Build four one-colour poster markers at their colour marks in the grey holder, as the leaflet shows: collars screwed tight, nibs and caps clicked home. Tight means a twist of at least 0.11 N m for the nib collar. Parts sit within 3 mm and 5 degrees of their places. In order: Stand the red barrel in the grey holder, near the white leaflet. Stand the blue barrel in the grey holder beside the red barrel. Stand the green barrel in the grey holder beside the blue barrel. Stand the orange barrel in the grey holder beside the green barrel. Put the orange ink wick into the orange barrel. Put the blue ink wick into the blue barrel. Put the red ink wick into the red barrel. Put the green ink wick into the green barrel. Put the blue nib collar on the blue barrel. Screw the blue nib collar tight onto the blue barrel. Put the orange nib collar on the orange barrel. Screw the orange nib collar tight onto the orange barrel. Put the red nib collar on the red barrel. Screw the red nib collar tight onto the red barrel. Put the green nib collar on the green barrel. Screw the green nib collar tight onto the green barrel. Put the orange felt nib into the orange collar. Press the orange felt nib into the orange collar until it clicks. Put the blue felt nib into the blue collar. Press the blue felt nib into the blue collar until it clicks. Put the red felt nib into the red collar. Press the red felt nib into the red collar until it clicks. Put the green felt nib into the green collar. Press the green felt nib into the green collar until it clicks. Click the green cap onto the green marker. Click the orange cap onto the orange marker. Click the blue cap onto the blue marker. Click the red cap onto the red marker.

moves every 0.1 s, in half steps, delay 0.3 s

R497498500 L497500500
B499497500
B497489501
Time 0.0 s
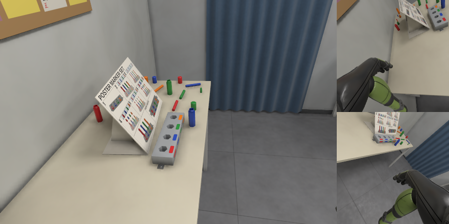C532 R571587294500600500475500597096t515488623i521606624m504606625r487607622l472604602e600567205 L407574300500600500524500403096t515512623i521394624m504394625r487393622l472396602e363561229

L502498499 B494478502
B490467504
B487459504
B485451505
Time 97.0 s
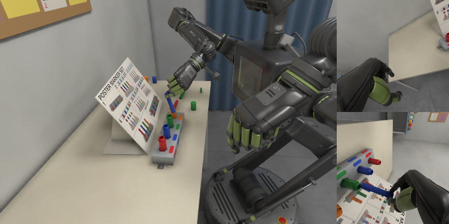C532 R489596440418556514485502401003t515535624i516560625m507545563r490543556l478542551e507543525 L533572335500600501599500511026t516482624i515424625m506456574r490460566l478461560e606578323

Rt501509497i501490497
Rt502508498i501491498
R500498503t501505499i500495499m500500501r500500501l501500501
Rm500499502r500499502
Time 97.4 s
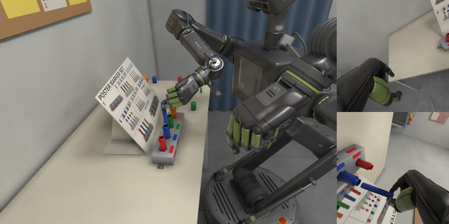C532 R486597426410539518481501402003t515535624i516560625m507545563r490543556l478542551e506542503 L533572334500600501599500511026t516482624i515424625m506456574r490460566l478461560e606578323

Rm500499503l501499502
R501498502r500499502
R501498504
hold
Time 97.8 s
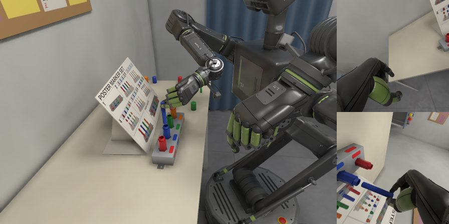C532 R486597426409539518481501402004t516534624i515560626m507545564r490543557l478541552e506543503 L533572335500600501599500511026t516482624i515424625m506456574r490460566l478461560e606578323

hold
hold
R503508503
R504518505498500501500
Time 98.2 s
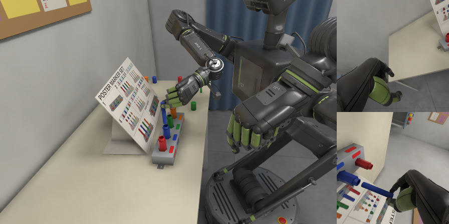C532 R486597426409539518481501402003t516534625i515560626m507544566r490542559l479541553e506543503 L533572335500600501599500511026t516482624i515424625m506456574r490460566l478461560e606578323

R503518503
R500516503
R500522503
R501532502
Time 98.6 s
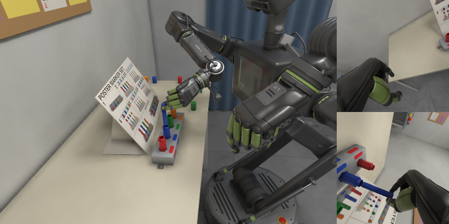C532 R486600426409538517481500402003t516534625i515560626m507544566r490542559l479541553e505544502 L533572335500600501599500511026t516482624i515424625m506456574r490460566l478461560e606578323

R501544502
R500548503e491528476
R500550503
R501548502e484546484
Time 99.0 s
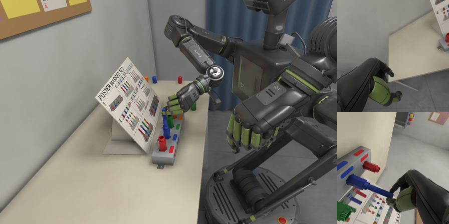C532 R486606426409538518481501402003t516534625i515560626m507544566r490542559l479541553e503547501 L533572335500600501599500511026t516482624i515424625m506456574r490460566l478461560e606578323

R501540502e482548494
R500528503e487540497
R500514503
hold
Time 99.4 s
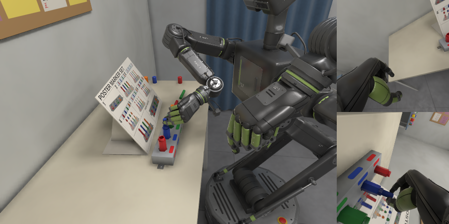C532 R486617426409538518481501402003t516534625i515560626m507544566r490542559l479541553e500555497 L533572335500600501599500511026t516482624i515424625m506456574r490460566l478461560e606578323

hold
hold
R501496502497500500500t500503499i501497499 L493506535500502500500t499496500i500505500
Rt501500500i500499500 L482514569503504500500
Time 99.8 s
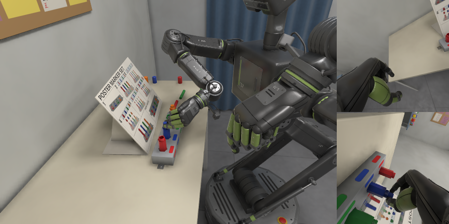C532 R486620427409538518481501402003t516534625i515560626m507544566r490542559l479541553e499561496 L533572335500600501599500511026t516482624i515424625m506456574r490460566l478461560e606578323

R500498503t500498500i500502500 L476516593506506501500t500496500i500505500
R500494503t500499500i500501500 L472518601506506501500t500499500
R500470503500502497500t500497500i500503500 L474522603506506501500t501494499i501507499m500500499r500500499l501500499
R499442506501506494500t500495500i499506500m500500501r500500501l500500501 L474524603508508501500t500499500i500503500m500500501r500500501l501500500
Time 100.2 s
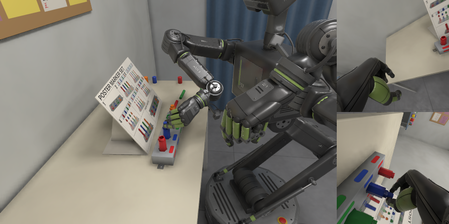C532 R486620426409538517481500402004t516533625i516561626m507544566r490542559l479541553e499561497 L530574344500600502600500509021t515479624i515428625m506457574r490460566l478461560e604578323

R499422524498514486500t499486500i499514500m500500502r500498503l500499503e512450537 L473524606508508501500t501494499i501507499m500500499r500500499l500500499e452488501
R500414544495520478500m500501504r500498503l500499504e515446555 L473524606506506501500t499501501i499497501m500500501r500500501l500500501e441484505
R500418562494524477500r500498503l500499504e515454571 L473522606506506501500
R498428575492524475500m500500505r500500502l501500504e518464581 L473524606508506501500
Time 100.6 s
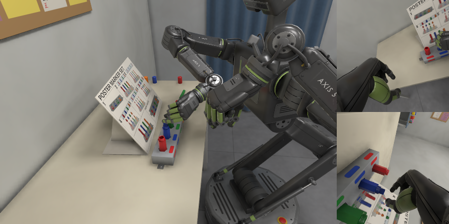C532 R486612427411541520478500403011t516529625i515565626m507544566r490542559l478540553e500557499 L525580367500600507600499504015t515475624i516433625m506457574r490460566l479461559e595577322

R497436583491524476500m500499504r500500502l501500502 L474526603508506501500t500501500i500498500
R499442589491526476500m500499504r500500502 L474526603507506502500l500500499
R499450592489526478500r500500502l500500501 L474528603506506501500
R497454593489526478500 L474530603506508501500
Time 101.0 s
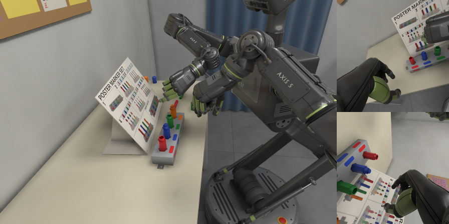C532 R486595442425558531461500408027t515518625i515576626m507544571r490540563l479539558e503547514 L519585390501599512600499499017t515476625i515431626m506457574r490460566l479461560e580573324

R497458596486524477500r500501502 L474530603507508499500e413492546
R498462598485524479500 L475530601507506499500
R500464599486526480500e547514591 L475530601507506502500
R500466599486526480500 L475532601507506502500
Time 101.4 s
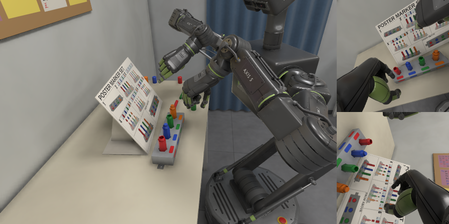C532 R487585462443573538445500417027t515518625i515576626m507544574r490540565l478539560e509546535 L514592412502599516600499494018t515476624i515430626m506457574r490460566l478461559e560572332

R500468597483524480500 L476532599506506501500
R500470599482524481500 L476534599506506501500
R499472602483526483500 L476538599507506499500
R499474602482526484500 L477538597508506501500
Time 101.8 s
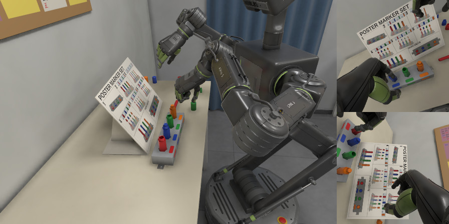C532 R488579484462585536430500428027t515518625i515576626m507544574r490540566l479539560e519550556 L509599435503598521599499489018t515476624i515430626m506457574r490460566l478461559e541571345

R501476601480524485500 L476540596508506501500e453524575
R501478598480524485500 L476542593506506501500e461520575
R501480601480524485500 L476546590506506501500
R501484601478524487500 L477548587508506501500
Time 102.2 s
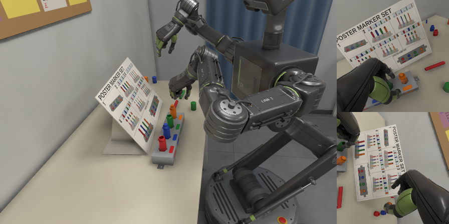C532 R488573509482595526417499444027t515518625i515576626m507544574r490540566l479539560e534562574 L503609460506596526599499483018t515476624i515430626m506457574r490460566l478461559e525577367

R502488600478524490500 L477552585508506501500
R503494597480524491500 L479558580507506499500
R502498584482520491500 L481558568506506501500
R501502564486516493500 L487552550506504501500e495528541
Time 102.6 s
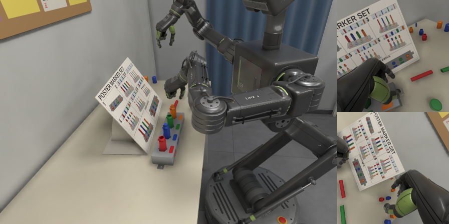C532 R489570531495599511408500461027t515518625i515576626m507544574r490540566l479539560e545571582 L498620480508595530598499478018t515476624i515430626m506457574r490460566l478461559e519584383

R501502533493508498500 L492530522e498512523
L497508503e501510507
Le500502503
R502498496 L500498497
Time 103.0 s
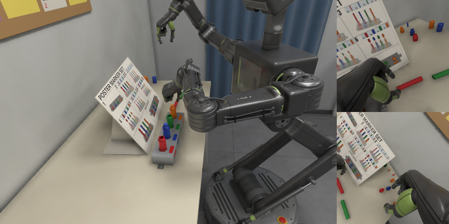C532 R490571545500600500404500471027t515518625i515576626m507544574r490540566l479539560e551576585 L495630492510594533597499475018t515476624i515430626m506457574r490460566l478461559e518590392

hold
hold
hold
L502496496
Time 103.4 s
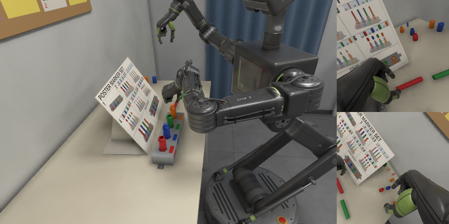C532 R490571545500600501404500471027t515518625i515576626m507544574r490540566l479539560e552577585 L495631492509594534597499476018t515476624i515430626m506457574r490460566l478461559e518591392

R503496495 L501496494
hold
hold
hold
L502520499
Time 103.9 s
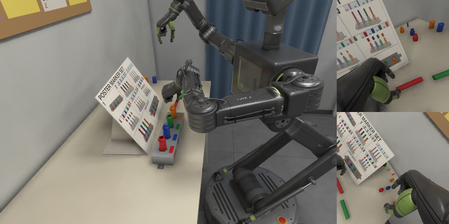C532 R490571545500600501404500471027t515518625i515576626m507544574r490540566l479539560e552577585 L495631492509594534597499476018t515476624i515430626m506457574r490460566l478461559e518591392

L503540497t500495500i500506500
L503548497
L502544499t500495500i500507500
L502534499t500496500i500507500
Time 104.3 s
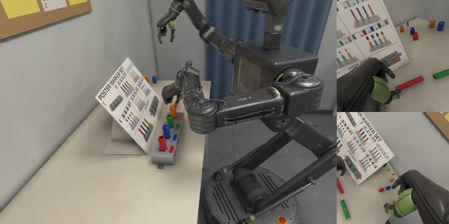C532 R490571545500600501404500471027t515518625i515576626m507544574r490540566l479539560e552577585 L495634492509594534597499476018t515476624i515430626m506457574r490460566l478461559e518592392

L502522499t500496500i500507500
Lt500496500i501507500
L503502497500502500500t500496500i501507500
Lt500499500i501505499
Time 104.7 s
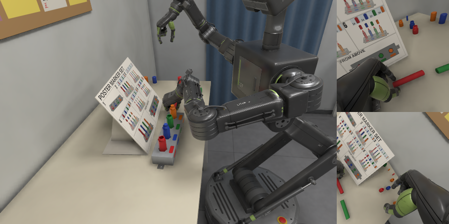C532 R490571545500600501404500471027t515518625i515576626m507544574r490540566l479539560e552577585 L495643492509594534597499476006t515470624i515440626m506457574r490460566l478461559e519598392

L503502500500500500500t500495498i501508497m500500499r500500499
Lt501490497i502512495m500500497r500500497l501499498
Lt501487496i502513495
Lt501488497m500500497r500500497l501499497
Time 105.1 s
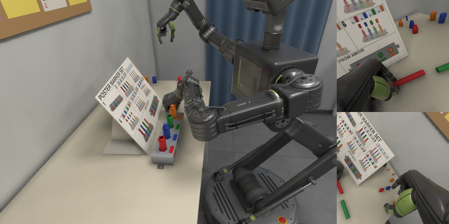C532 R490571545500600501404500471027t515518625i515576626m507544574r490540566l479539560e552577585 L494643492509594534597500475004t515469625i516442627m506457574r490460566l478461559e519598391

L502498499m500500497r500500497
L502484499m500500497r500500497l500500498
L502464499498500501500t502490497i502510496m500500497r500500497l500500498
L502444499491502502500t501493498i501507498m500500497r500500497l500500498e492454515
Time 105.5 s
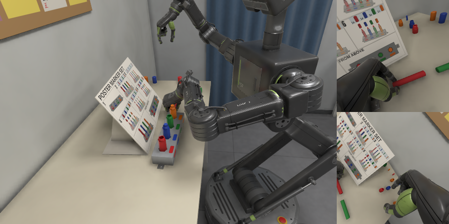C532 R490571545500600501404500471027t515518625i515576626m507544574r490540566l479539560e552577585 L495643492509594534597499475003t515468624i516443626m506456571r490460563l479460557e519599392

L503432497483502504500i501506498m500500497l500499498e489432525
L503418495474502506500r500499499
L503412487470502507500t501494499r500498499e497398537
L500408479466502510500t501493499e506382532
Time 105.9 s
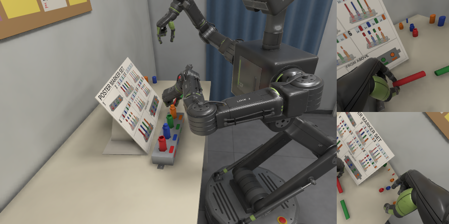C532 R490571545500600501404500471027t515518625i515576626m507544574r490540566l479539560e552576585 L494635491508595529597499475004t515469624i516443626m507456567r490460560l479460554e518594393

L499414467465504508500r500499500e514392523
L498420457465504508500m500500501e522398513
L498428447465502508500t501493498l500500501e525412505
L496436439466502510500e524432498
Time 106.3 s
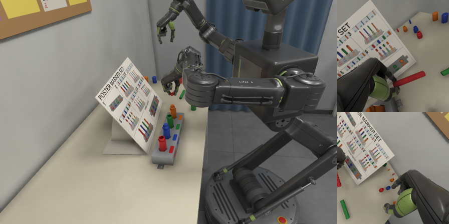C532 R490571545500600501404500471027t515518625i515576626m507544574r490540566l479539560e552576585 L494616487502600506596500473004t515469625i516443626m507456566r490458559l478459553e518572399

L495444434466504510500
L494452430465502508500
L494460427465502508500
L493466423466502510500
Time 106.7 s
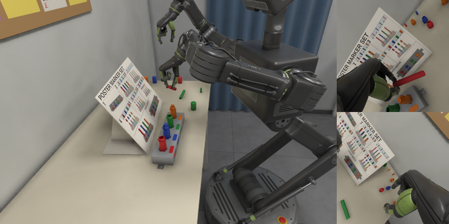C532 R490571545500600501404500471027t515518625i515576626m507544574r490540566l479539560e552576585 L492602474494598480596500471004t515469625i516443626m507456567r490458559l478459554e523553399

L493472417465502511500
L493480417465504511500
L493486417466504510500e520474471
L492490416466502510500e520476471
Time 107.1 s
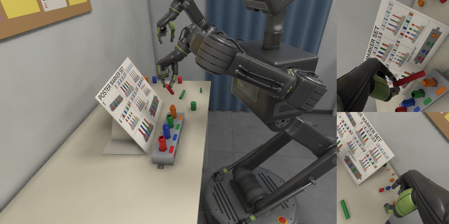C532 R490571545500600501404500471027t515518625i515576626m507544574r490540566l479539560e552576585 L490593457486589456595499469004t515469625i516443626m507456567r490458559l478459554e527545394

L491496414465502511500e518484469
L491504414465502511500e516490469
L492510413466502513500e516492469
L492518416466502513500
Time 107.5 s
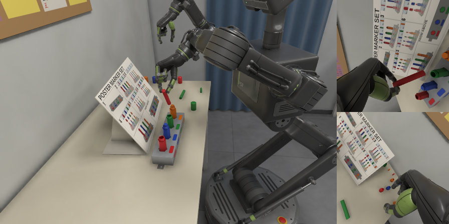C532 R490571545500600501404500471027t515518625i515576626m507544574r490540566l479539560e552576585 L487590438478573435594499467004t515469625i516443626m507456567r490458559l478459554e531540387

L493524420468502511500
L495528434472502510500
L497528453480502507500
L499518474487500503500
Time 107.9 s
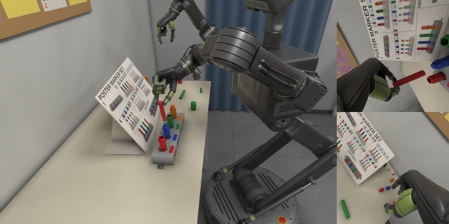C532 R490571545500600501404500471027t515518625i515576626m507544574r490540566l479539560e552576585 L484593418471552420594499465004t515469625i516443626m507456567r490458559l478459554e534538379

L501506492496500501500
hold
hold
L500508500497500503500
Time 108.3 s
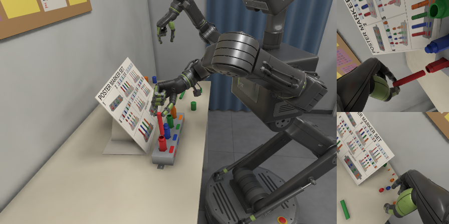C532 R490571545500600501404500471027t515518625i515576626m507544574r490540566l479539560e552576585 L483597410468539414593499465004t515469625i516443626m507456567r490458559l478459554e534540376

L497516503494500505500
L497516503
L500516500
L503524497
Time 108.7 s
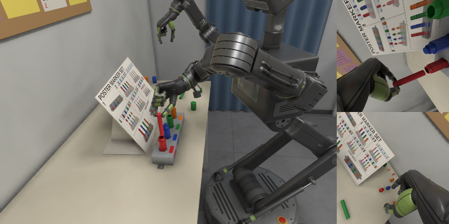C532 R490571545500600501404500471027t515518625i515576626m507544574r490540566l479539560e552576585 L483599410467538413593500464004t515469625i516443626m507456567r490458559l478459554e533541377

L503532497e488514510
L502542499e484518516
L500550500
L500552497
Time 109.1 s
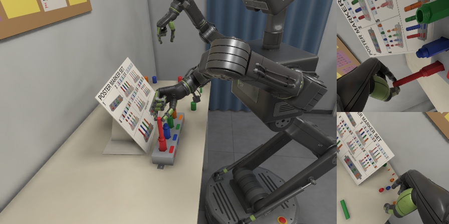C532 R490571545500600501404500471027t515518625i515576626m507544574r490540566l479539560e552576585 L483604410467536413593500464004t515469625i516443626m507456567r490458559l478459554e531543379

L502550499t502493498i501506498
L502540499
L502528499
L502514499
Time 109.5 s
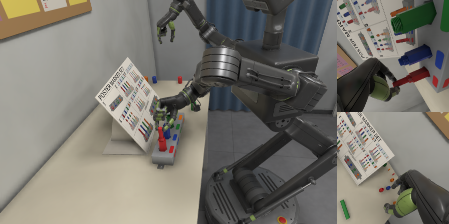C532 R490571545500600501404500471027t515518625i515576626m507544574r490540566l479539560e552577585 L483616410467536413593500464004t515469625i516443626m507456567r490458559l478459554e526551383

hold
hold
hold
L502498499499500498500t500497499i500503499
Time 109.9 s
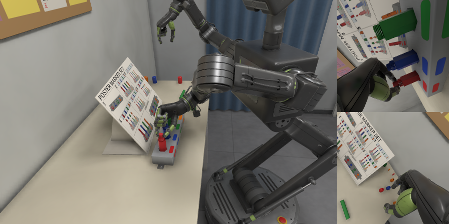C532 R490571545500600501404500471027t515518625i515576626m507544574r490540566l479539560e552577585 L483620410467536413593500464004t516468624i516443626m507456567r490458559l478459554e524554384

Lt499500500i500501500
L502496499t500502500i500498500
L502492499501500502500t500501500i500499500
L503472503506500501500t501502500i500497500
L504452515510500497500t500504500i499494500e516466492
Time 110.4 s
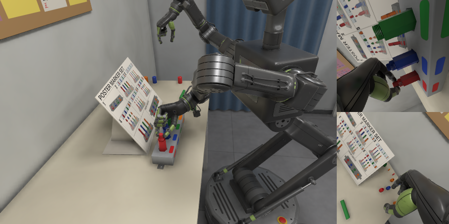C532 R490571545500600501404500471027t515518625i515576626m507544574r490540566l479539560e552576585 L483620410467536413593499464005t515469624i516442626m507456567r490458559l478459554e524554384

L510452544520500493500t500508500i499489500m500501503r500500502l500500502e513470503
L515464571531498490500t499505500m500502504e502488509
L517478582535498486500e495500519
L517486582535498486500m500500502r500500502l500500502
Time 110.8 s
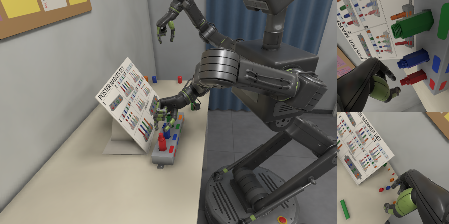C532 R490571545500600501404500471027t515518625i515576626m507544574r490540566l479539560e552576585 L483613413468541415593500464011t516473624i516438626m507456567r490458559l478459554e526550382

L517490582537498488500i500500499m500500502
L517494582537498488500r500500502
L515496584537500488500m500500502r500500502l500500501
L515498584537500488500m500499502e487516529
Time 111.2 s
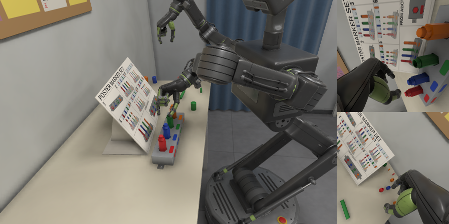C532 R490571545500600501404500471027t515518625i515576626m507544574r490540566l479539560e552577585 L488610434475568431594499466018t515477624i515430626m507458571r490458562l478459557e525550387

L517500582537498488500r500500502e489516530
L515502581536498490500r500502502l501502502
L515504581536498490500
L515506581537500488500r500501501
